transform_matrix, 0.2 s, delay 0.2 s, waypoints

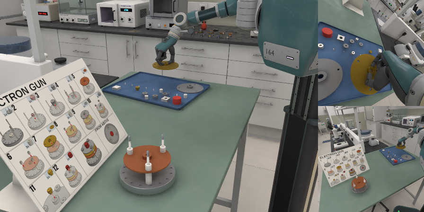R 152 -625 101, 0 -1 -100, 100 10 0, 10, tips 18 28 107, 18 62 109, 6 45 63, -10 42 56, -22 42 51. Base. Camera 805 635 523, -40 -82 -41, -90 44 -1
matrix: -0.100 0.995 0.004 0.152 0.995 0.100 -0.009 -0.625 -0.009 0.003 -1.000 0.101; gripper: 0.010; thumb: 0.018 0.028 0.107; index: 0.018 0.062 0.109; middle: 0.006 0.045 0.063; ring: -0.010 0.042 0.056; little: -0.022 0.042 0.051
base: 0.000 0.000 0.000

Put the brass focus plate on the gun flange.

matrix: -0.097 0.995 -0.001 0.178 0.995 0.097 -0.008 -0.583 -0.008 -0.002 -1.000 0.141; gripper: 0.000; thumb: 0.018 0.038 0.102; index: 0.020 0.049 0.101; middle: 0.006 0.044 0.064; ring: -0.010 0.041 0.057; little: -0.021 0.041 0.051
base: 0.000 0.000 0.001
